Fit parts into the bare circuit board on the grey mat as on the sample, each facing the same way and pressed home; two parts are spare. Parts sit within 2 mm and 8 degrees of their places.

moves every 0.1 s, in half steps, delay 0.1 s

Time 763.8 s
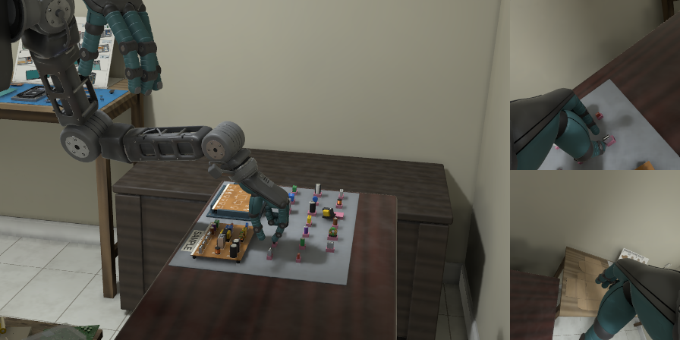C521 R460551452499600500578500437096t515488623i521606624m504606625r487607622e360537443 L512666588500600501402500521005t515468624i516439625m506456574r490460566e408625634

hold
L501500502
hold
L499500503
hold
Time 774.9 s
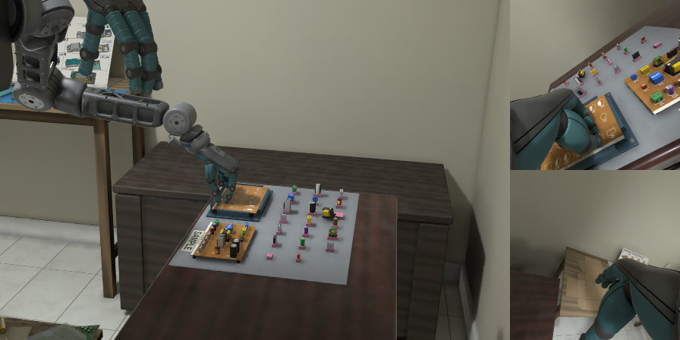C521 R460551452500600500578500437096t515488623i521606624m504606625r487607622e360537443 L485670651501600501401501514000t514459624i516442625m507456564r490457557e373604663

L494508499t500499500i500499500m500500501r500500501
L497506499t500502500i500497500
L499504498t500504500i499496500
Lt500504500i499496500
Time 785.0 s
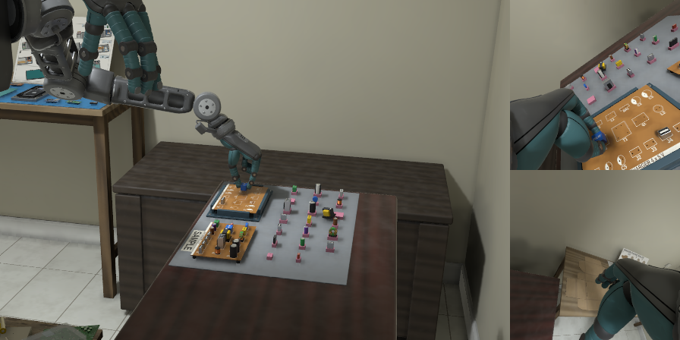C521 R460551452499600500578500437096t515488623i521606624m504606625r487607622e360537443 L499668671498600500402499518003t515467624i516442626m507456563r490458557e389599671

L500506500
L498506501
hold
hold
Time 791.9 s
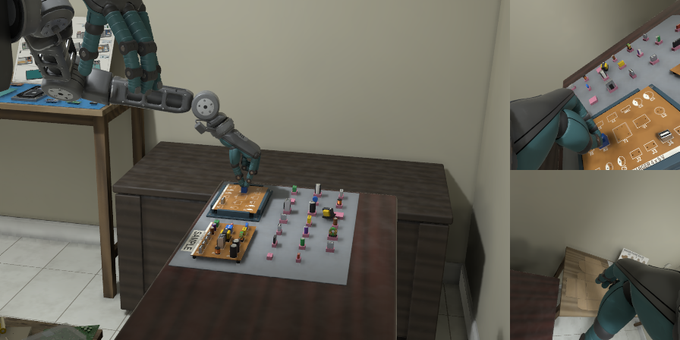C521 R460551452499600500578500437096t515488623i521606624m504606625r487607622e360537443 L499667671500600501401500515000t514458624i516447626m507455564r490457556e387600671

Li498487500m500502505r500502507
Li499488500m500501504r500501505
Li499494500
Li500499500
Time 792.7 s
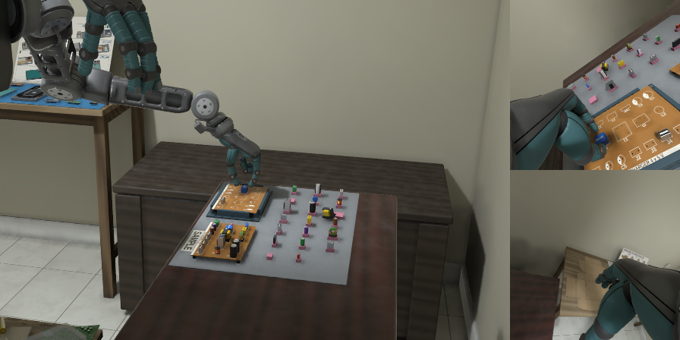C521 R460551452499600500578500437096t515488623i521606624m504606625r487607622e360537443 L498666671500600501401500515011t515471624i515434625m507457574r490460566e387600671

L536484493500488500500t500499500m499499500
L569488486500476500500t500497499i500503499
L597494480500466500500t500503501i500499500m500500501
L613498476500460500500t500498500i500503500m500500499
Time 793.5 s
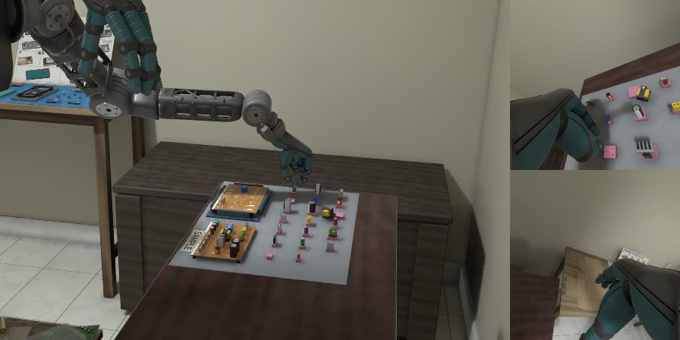C521 R460551452499600500578500437096t515488623i521606624m504606625r487607622e360537443 L535664663499600501404499471000t515464623i516443624m506456571r490460563e418607660

L609506476502462499500m500500502e619478429
L582508482502472499500i499498500m500500501e591474442
L549510491502482499500
L520510494500492500500
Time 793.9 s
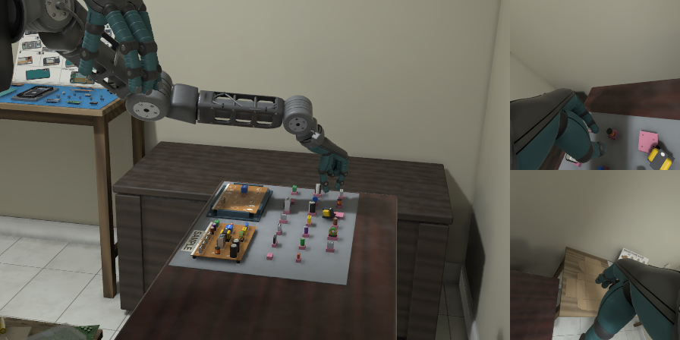C521 R460551452500600500578500437096t515488623i521606624m504606625r487607622e360537443 L555665660499600501414500448008t515470625i515436626m506456574r490460566e442604646

L505504497
hold
hold
L511514495
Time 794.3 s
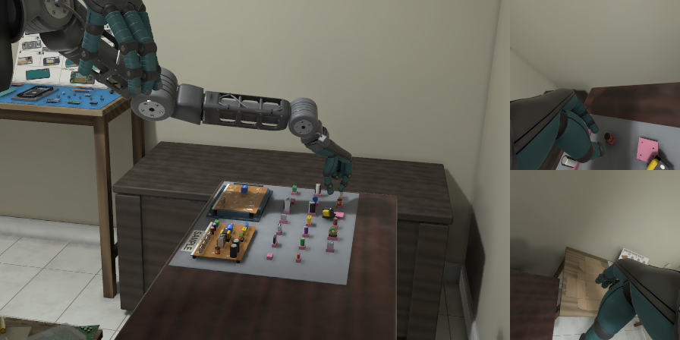C521 R460551452499600500578500437096t515488623i521606624m504606625r487607622e360537443 L556665659499600501415500447008t515470625i515436625m506456575r490460566e446602643

L519524492
L514526493499500498500
L504522499t500494500i501505500
L498518501
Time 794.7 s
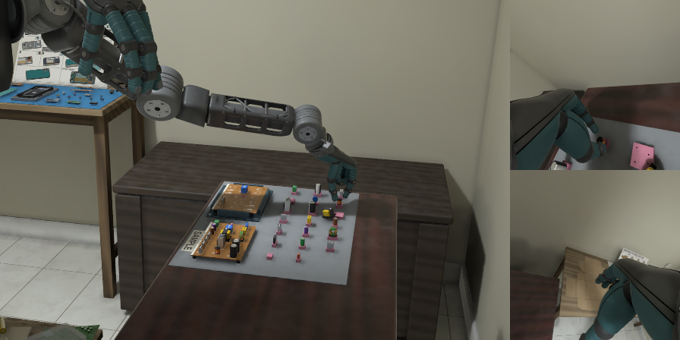C521 R460551452499600500578500437096t515488623i521606624m504606625r487607622e360537443 L559671658500600501415500447007t515469625i515437625m506456575r490460566e450601639

L500510500t500494500i501505500
Lt499494500i500505500
Lt500497499i500502499
Lt501493498i501506498m500500498r500500498
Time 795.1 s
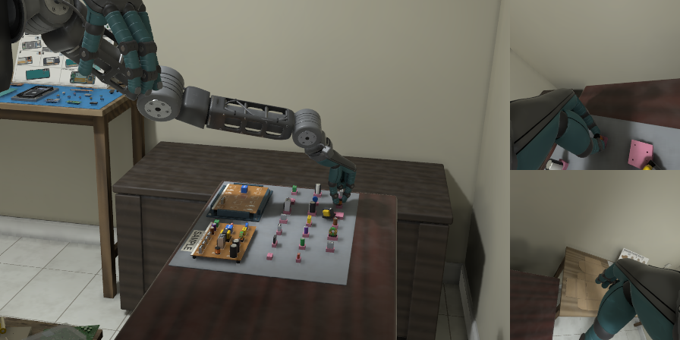C521 R460551452499600500578500437096t515488623i521606624m504606625r487607622e360537443 L559672658500600501415500447000t515464625i516441626m506456575r490460566e450601638

Lt501491496i501508496m500500497r500500497
Li501508497
L500490500t501491497i501509497m500500497r500500497
L500478500m500500497r500500497
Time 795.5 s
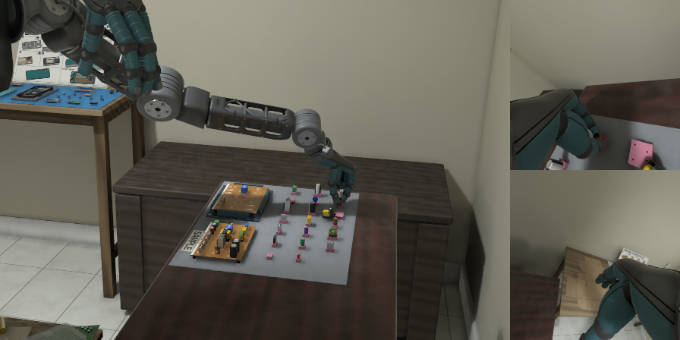C521 R460551452499600500578500437096t515488623i521606624m504606625r487607622e360537443 L559672658500600501415500447000t515463624i516442625m506456572r490460563e450601638

L501474502m500500497
L500476500m500500497r500500497
hold
L500496500m500500497r500499497
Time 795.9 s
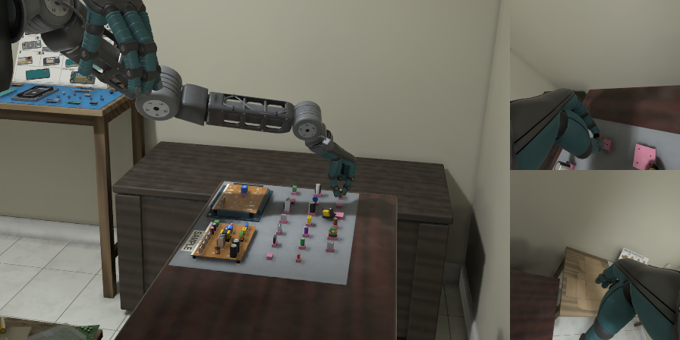C521 R460551452499600500578500437096t515488623i521606624m504606625r487607622e360537443 L559666658500600501415500447000t515463624i516442625m506456568r490460560e449601640

hold
Lm500500497r500499498
L497498499
L481488496m500500497r500499499
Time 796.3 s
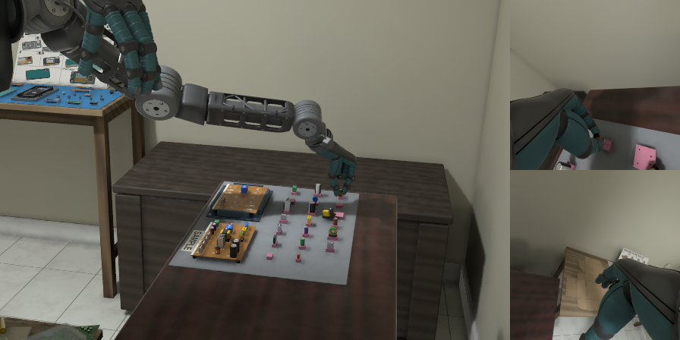C521 R460551452499600500578500437096t515488623i521606624m504606625r487607622e360537443 L559666658500600501415500447000t515463624i516442625m506456565r490459557e449601640

L458480491
L422484484
L394492476
L375498474
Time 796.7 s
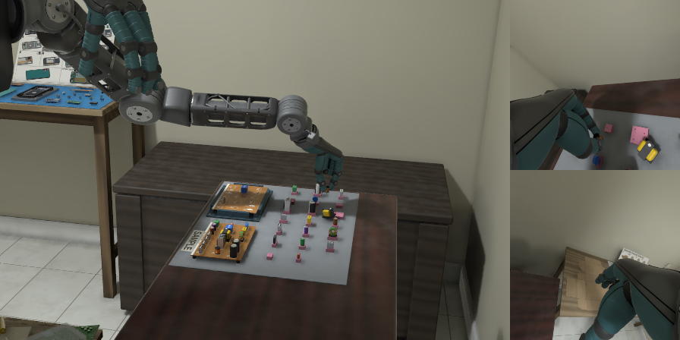C521 R460551452499600500578500437096t515488623i521606624m504606625r487607622e360537443 L547663655500600501415501447000t515463624i516442625m506456563r490458556e438606647

L367498472500498500500
L364500472
L364502472e376512522
L370510473501500502500e380504514
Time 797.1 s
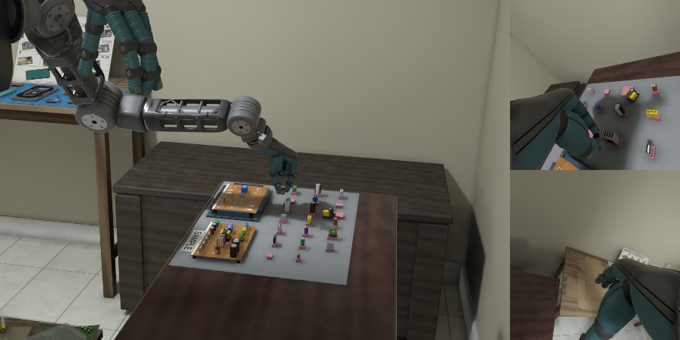C521 R460551452499600500578501437096t515488623i521606624m504606625r487607622e360537443 L519662649501600501416502446000t515463624i516442625m506456563r490458556e411614655

L378520475e387502503
L405524479e411500496
L438522486e442498495
L474512493500500500500e473500496
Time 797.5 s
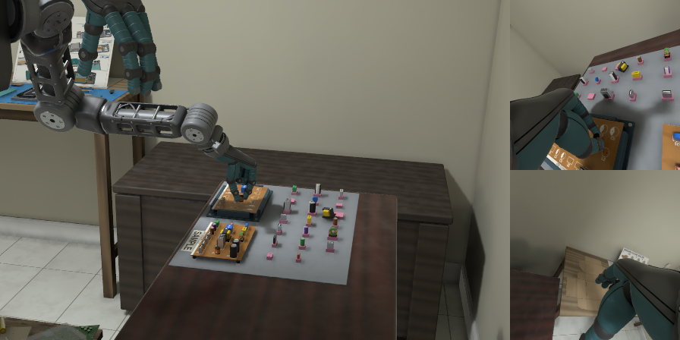C521 R460551452499600500578501437096t515488623i521606624m504606625r487607622e360537443 L495666644501600502416502446000t515463624i516442625m506456563r490458556e388614656

L493504497e492500498
hold
hold
R500500500
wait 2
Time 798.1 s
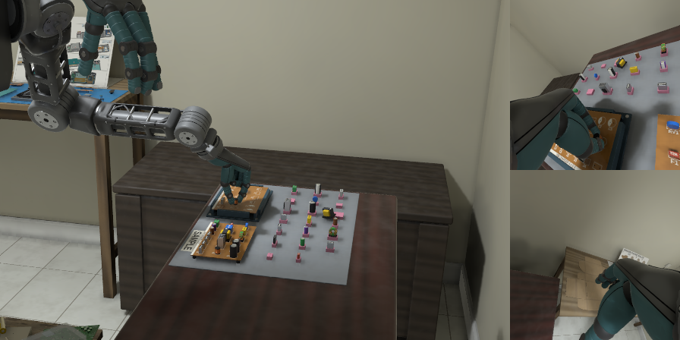C521 R460551452499600500578500437096t515488623i521606624m504606625r487607622e360537443 L493667644501600502416502446000t515463624i516442625m506456563r490458556e384614656

L502502499
hold
L500500500
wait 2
L499502498502500496500
L499504498504500495500
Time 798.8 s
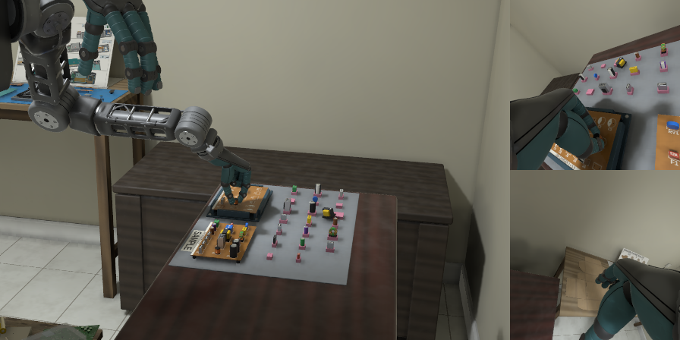C521 R460551452499600500578500437096t515488623i521606624m504606625r487607622e360537443 L493667644501600502416502446000t515463624i516442625m506456563r490458556e384614656

L496506498
L500506500502500499500
L500506500
L500506500
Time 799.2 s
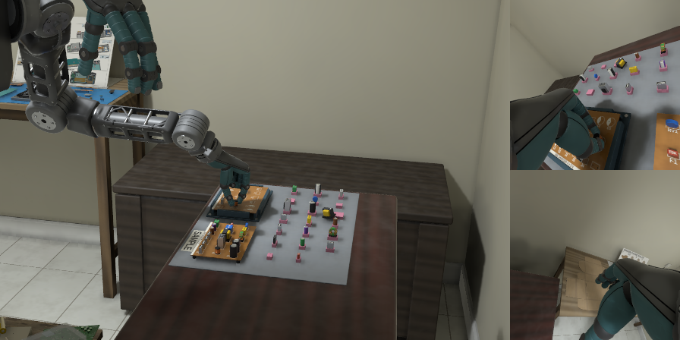C521 R460551452499600500578500437096t515488623i521606624m504606625r487607622e360537443 L493669644503600504416505446000t515463624i516442625m506456563r490458556e383615655

hold
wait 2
L500500500t501496499i501504499
L500502500t500501500i500501500
Lt500502500i500498500
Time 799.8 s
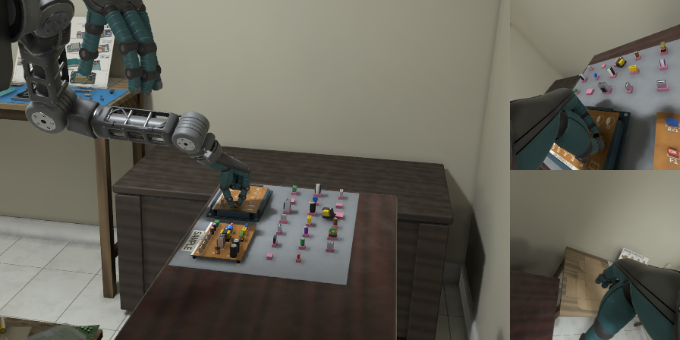C521 R460551452499600500578500437096t515488623i521606624m504606625r487607622e360537443 L493669644503600504416505446000t515463624i516442625m506456563r490458556e383615654

Lt500503500i500497500
hold
Lt500502500m500500501
L500496500t500502500m500502503r500501505
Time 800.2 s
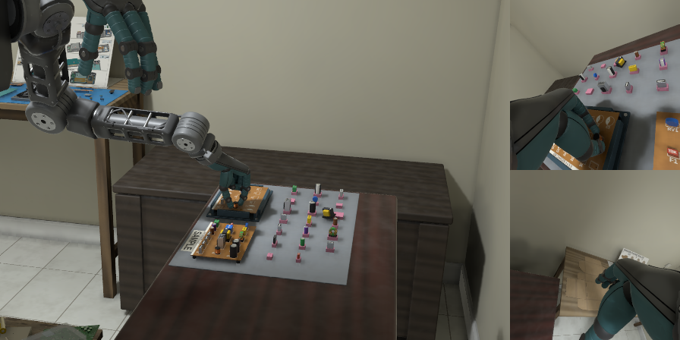C521 R460551452499600500578500437096t515488623i521606624m504606625r487607622e360537443 L493670644503600504416505446004t515466624i516439625m506456563r490458556e383615654

L500482500496496505500i499500500m500501507r500502506
L500470500493494507500t500495500i500504500m500500510r500502509
L503478501496496505500
Li500505500
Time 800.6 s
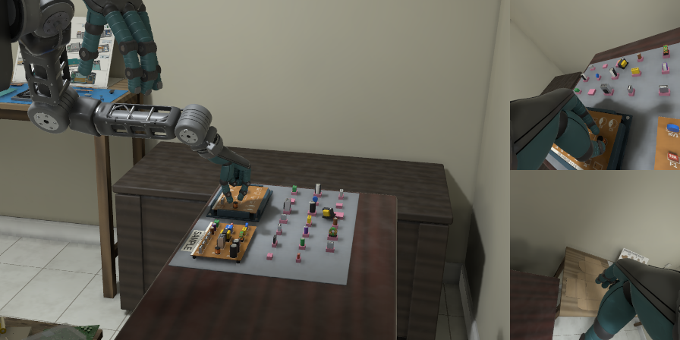C521 R460551452499600500578500437096t515488623i521606624m504606625r487607622e360537443 L493665644500600501417501444002t515466624i516440626m507457571r490460564e384615655

L500502500t500495500i500505500
Lt500496500i501505500
L500502500t500495500i501505500
Lt500498499i500503499
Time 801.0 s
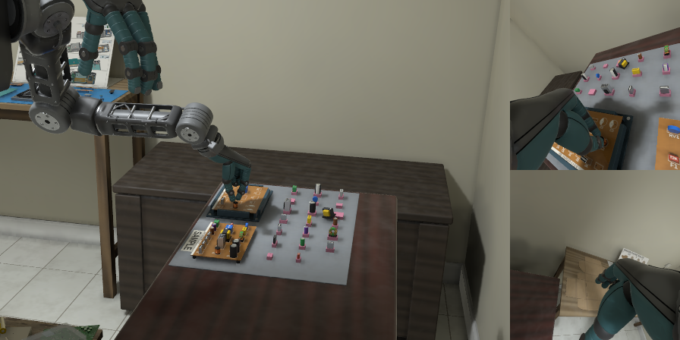C521 R460551452499600500578500437096t515488623i521606624m504606625r487607622e360537443 L493665644500600501417500444000t515460625i516446626m506456574r490460566e385615655

Lt501493498i501508498m500500499r500500499
Lt501488496i502512496m500500497r500500497
Lt500495499i501505499
L500502500m500500497r500500497
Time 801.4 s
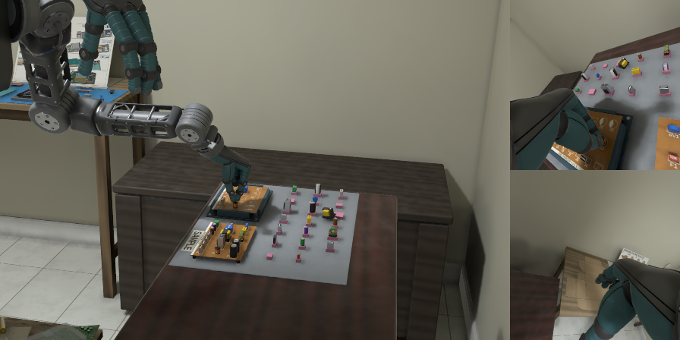C521 R460551452499600500578500437096t515488623i521606624m504606625r487607622e360537443 L493666644500600501417500444000t515458624i517448626m506456572r490460564e385615655

L501506502500498500500i501505498m500500497r500500497
L498512501m500500497r500499498
L494518499t501495498
L490522499t501493498i501507498
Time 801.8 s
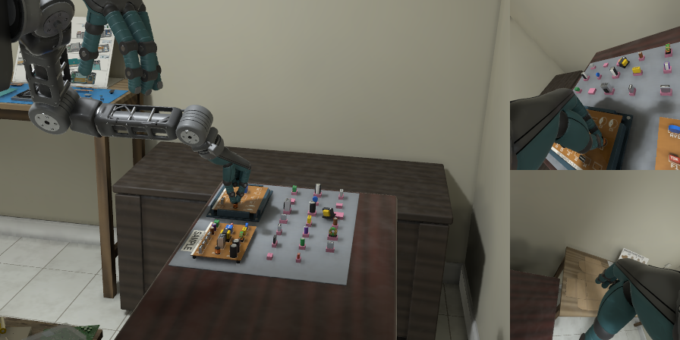C521 R460551452499600500578500437096t515488623i521606624m504606625r487607622e360537443 L493667644500600501418501443000t515459625i517448626m507456568r490459561e385615654

L487528499t501487496i501512496m500500499r500499499
Lt502485495i502514495m500499498r500499497
L486526497t502486495i502513495m500500497
L487526499t502488496i502511496m500500497r500499497
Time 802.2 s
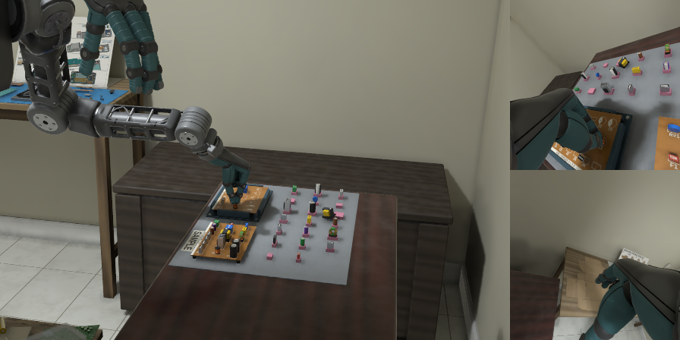C521 R460551452500600500578500437096t515488623i521606624m504606625r487607622e360537443 L493667644501600501418502443000t514458624i517449626m507456567r490458559e384615654

Lt502491497i502508497
L490522499t501498500i500502500m500500503r500501502
L496506501m500500506r500502505e505496508
L500488500499500503500m500500507r500502506
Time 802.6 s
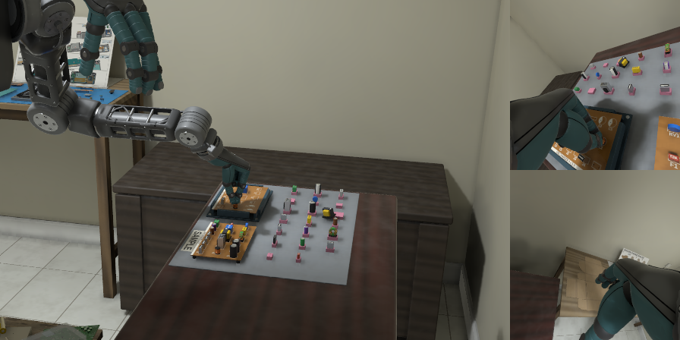C521 R460551452500600500578500437096t515488623i521606624m504606625r487607622e360537443 L493667644501600501418501443000t514458625i517448626m507456566r490458559e384615654

L501486502t502489497i502510497m500500503r500500503
L503492501t502489496i502508497m500500499r500499499
Lt502492497i501506498
Lt501498499i499500500m499500500r500500501
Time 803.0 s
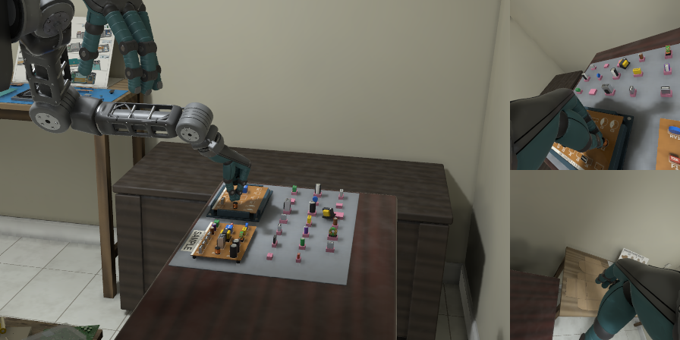C521 R460551452499600500578500437096t515488623i521606624m504606625r487607622e360537443 L493665644500600501418500443000t514459625i518450625m507456570r490459562e385615655

Lm500500503r500501503
Lt501494499i500502500
Lt502484495i502513495m500500499r500500499
Lm500500497r500500497
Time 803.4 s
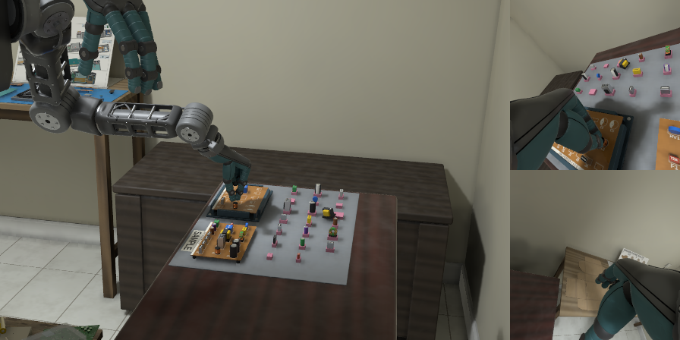C521 R460551452499600500578500437096t515488623i521606624m504606625r487607622e360537443 L493665644500600501418500443000t514459625i517448626m506456572r490459564e385615655

Lt502494498i501505498
Lt502496498i501504498m500500497r500500497
Li501504499m500500499r500499499
L503498501
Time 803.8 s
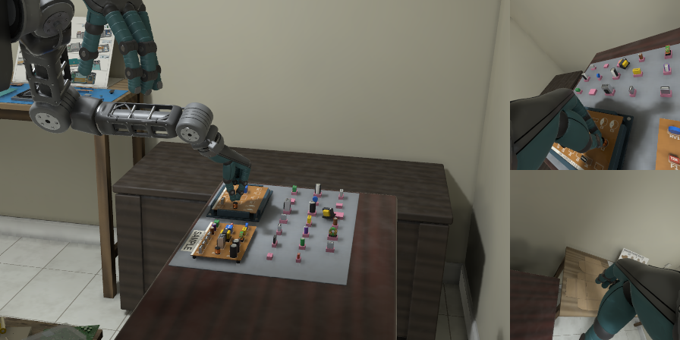C521 R460551452499600500578500437096t515488623i521606624m504606625r487607622e360537443 L493665644500600501418500443000t514459624i517448625m506456568r490459560e385615655

L519492507500492500500
L540488514500482500500
L575490523500468500500
L603496533500456500500
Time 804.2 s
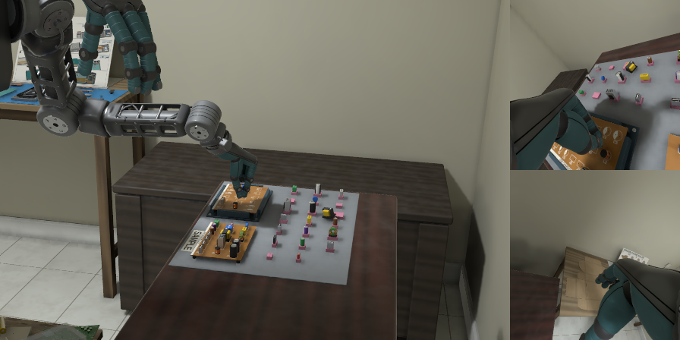C521 R460551452499600500578500437096t515488623i521606624m504606625r487607622e360537443 L499664646500600501424500435000t514459624i517448626m506456568r490459560e390616654

L622498540500448500500t501499499i500500499m500500501r500501501e642510454
L625498540500444500500t501505499i500494500m500500504r500501504e652492451
L616500539502448499500t501509499i499490500m500500506r500501505
L607504535502452499500t501507500r500500504
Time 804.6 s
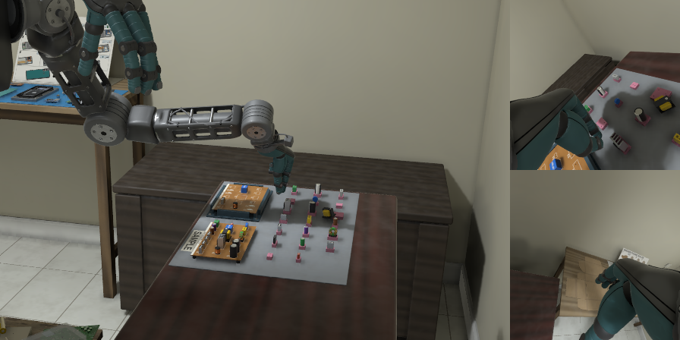C521 R460551452499600500578500437096t515488623i521606624m504606625r487607622e360537443 L525663654499600500454500411000t514462624i517448626m506456571r490460563e418618644

L585510528502462499500
L561510520502474499500r500500501
L531510511500486500500i499499500
Lt500499500
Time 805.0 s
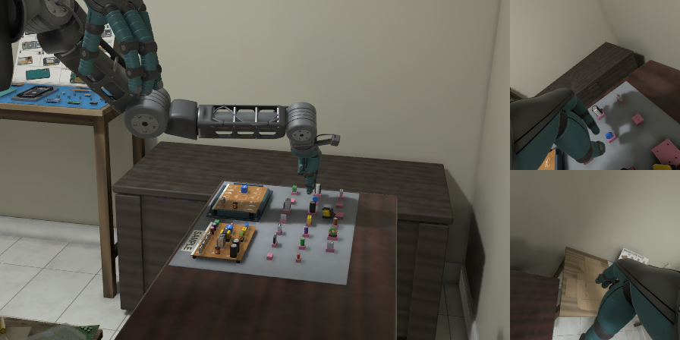C521 R460551452499600500578500437096t515488623i521606624m504606625r487607622e360537443 L541665660499600500478500402006t515468624i516439626m506456574r490460566e445609633

hold
hold
L508514504502500499500
L515524509
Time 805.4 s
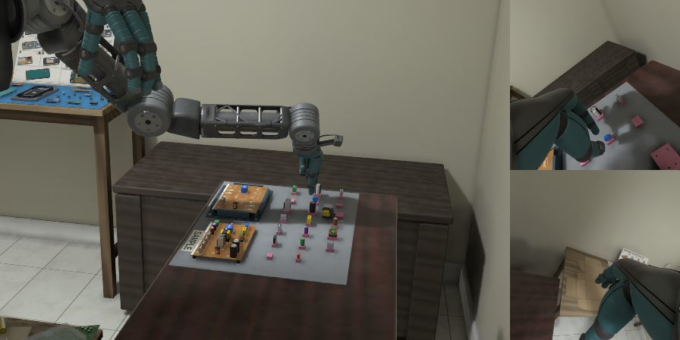C521 R460551452499600500578500437096t515488623i521606624m504606625r487607622e360537443 L542666660499600501478500402005t515467624i515439626m506456574r490460566e445609633

L513526506
L504522502t500496500i501504500
L500516500
L500510500t500496500i500505500
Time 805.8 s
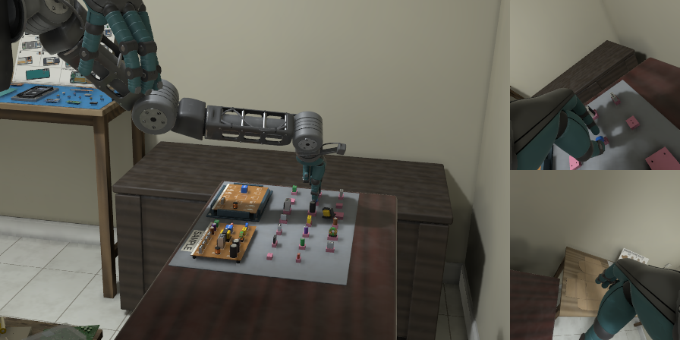C521 R460551452499600500578500437096t515488623i521606624m504606625r487607622e360537443 L544671661499600501478501402002t515466624i516440626m506456574r490460566e448607631

L500504500t500496500i500505500
Li500505500
Lt500496500i501505499
Lt500498499
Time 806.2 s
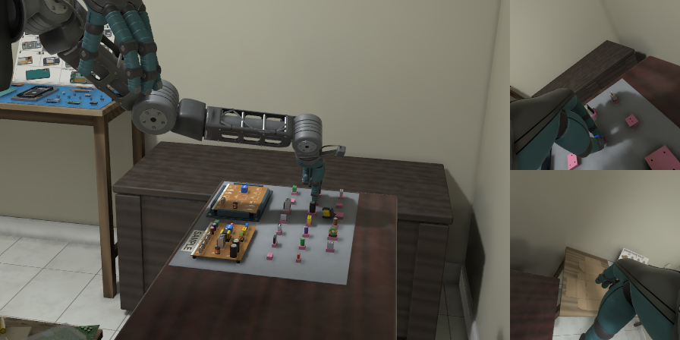C521 R460551452499600500578500437096t515488623i521606624m504606625r487607622e360537443 L544672661500600501478501402000t515462625i516445626m506456574r490460566e448607630

Lt500493498i501508497m500500498r500500498
Lt501492497i502509497m500500497r500500497
Lt501491497i502509497m500500497
Lm500500497r500500497
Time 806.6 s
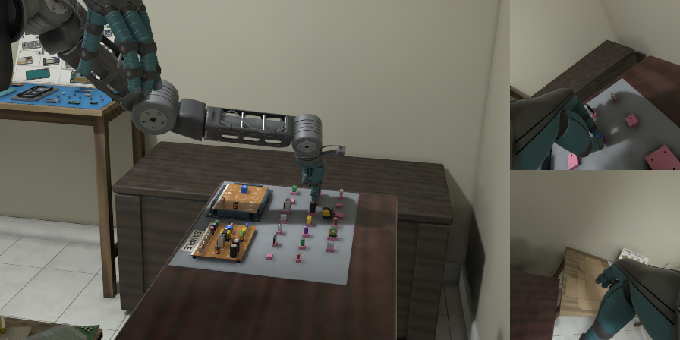C521 R460551452499600500578500437096t515488623i521606624m504606625r487607622e360537443 L544672661500600501478501402000t515462624i517446626m506456572r490460564e448607630

Lm500500497r500500497
Li501510497m500500497
Lm500500497r500500497
hold
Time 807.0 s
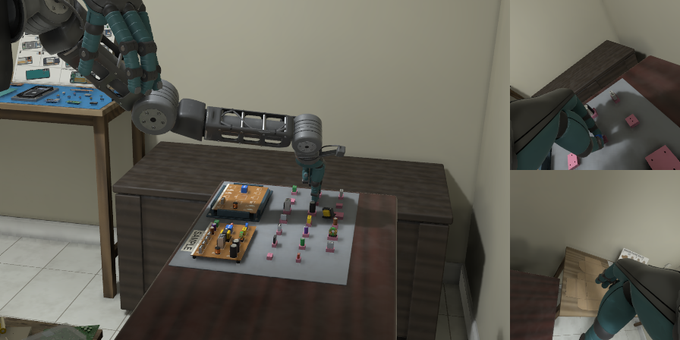C521 R460551452499600500578500437096t515488623i521606624m504606625r487607622e360537443 L544672661500600501478501402000t515461624i517446626m506456568r490460561e448607630

L500494500m500500497r500499497
L499484498
L496476501500506500500m500500497r500499498
L487474506500514500500
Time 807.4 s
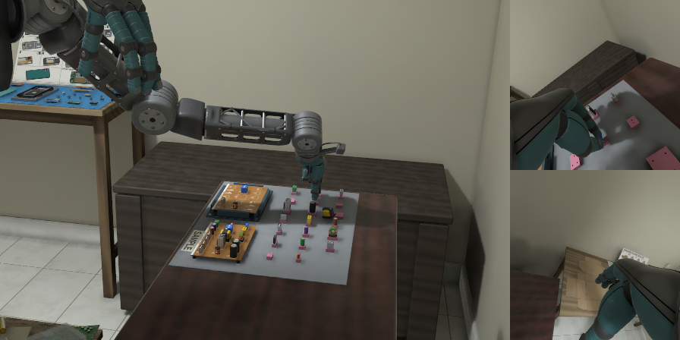C521 R460551452499600500578500437096t515488623i521606624m504606625r487607622e360537443 L543669661500600501478501403000t515461624i517447626m506456565r490459557e448607631

L473480513502530499500
L457488519502550499500t502492497m500499499r500499499
L445496522502564499500
L442498524503570498500e390508584
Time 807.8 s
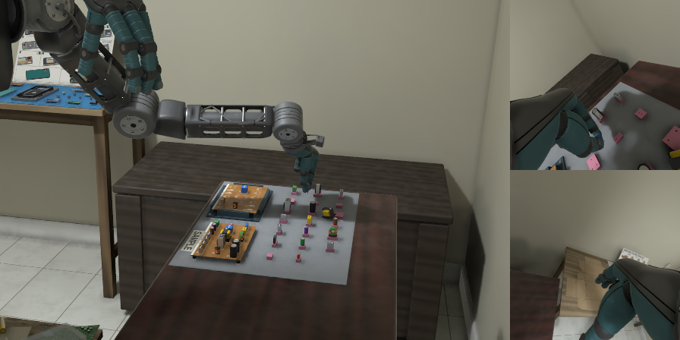C521 R460551452499600500578500437096t515488623i521606624m504606625r487607622e360537443 L537666664501600502451502413000t515462624i517447626m506456563r490458556e435612640

L442498524503572498500e395490584
L443498526502572496500e401476579
L442500524501572497500e409462576
L440502525501572497500e421448576
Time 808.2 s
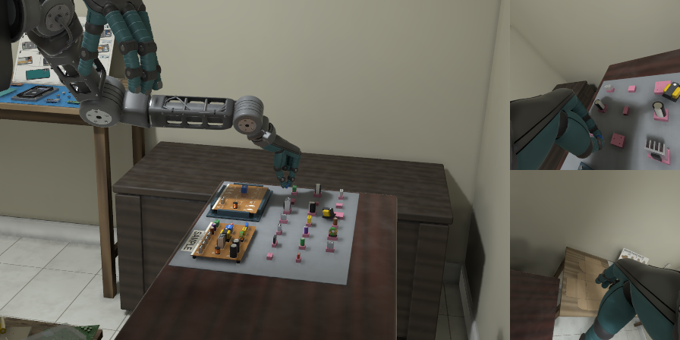C521 R460551452499600500578500437096t515488623i521606624m504606625r487607622e360537443 L524665669504600504413505450000t515462624i517447626m506455563r490457556e413611657

L443502526499568496500e436434573
L449504524499564496500
L457506521498554497500
L469510518498538497500e485464524
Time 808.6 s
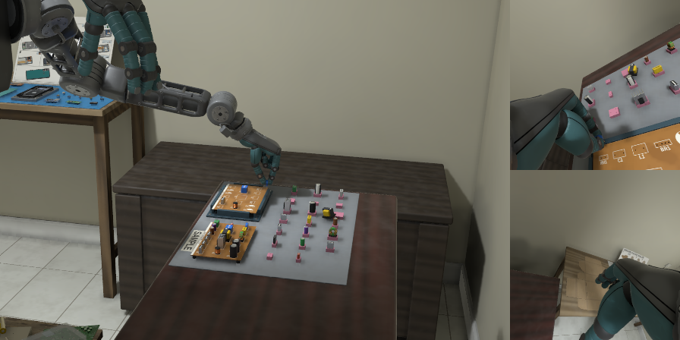C521 R460551452499600500578500437096t515488623i521606624m504606625r487607622e360537443 L512666674507600502400507498000t515462624i517447626m506455563r490457556e398598673

L481510510499524498500e488498500
hold
L498502501500504500500
hold
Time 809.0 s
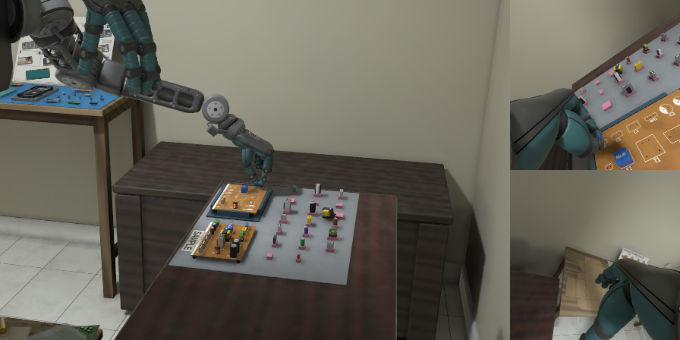C521 R460551452499600500578500437096t515488623i521606624m504606625r487607622e360537443 L509667675508600500401508513000t515462624i517447626m506455563r490457556e396594676

hold
L502504499501500504500
L503506501501498509500
L504504502
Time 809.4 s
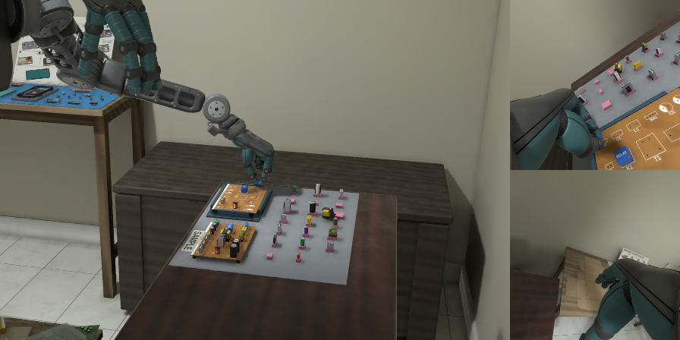C521 R460551452499600500578500437096t515488623i521606624m504606625r487607622e360537443 L509668676505600500401505513000t515462624i517447626m506455563r490457556e398593676

L501504502
L499506498
L499506498
hold
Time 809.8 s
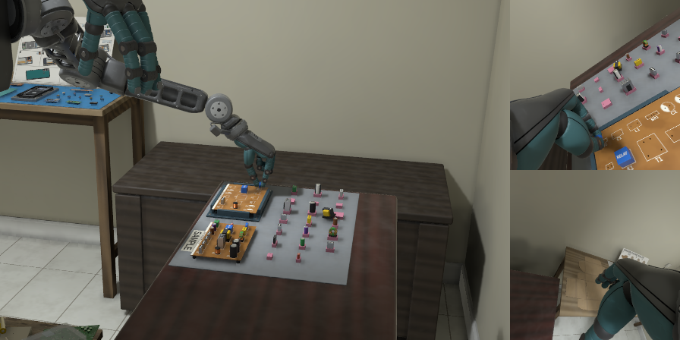C521 R460551452499600500578500437096t515488623i521606624m504606625r487607622e360537443 L509668676505600500401505513000t515462624i517447626m506455563r490457556e398593676

Lt503492498i501508497r500499500
hold
hold
L497500499
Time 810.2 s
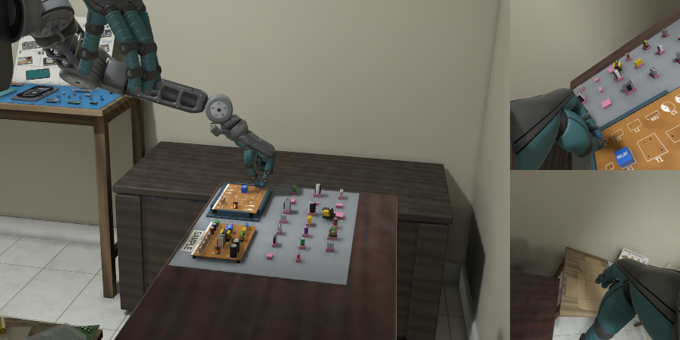C521 R460551452499600500578500437096t515488623i521606624m504606625r487607622e360537443 L509668676505600500401505513000t516461624i517446626m506455563r490457556e398593676

L497496499
L497496499500502500500
L499498498501502497500
L499504498
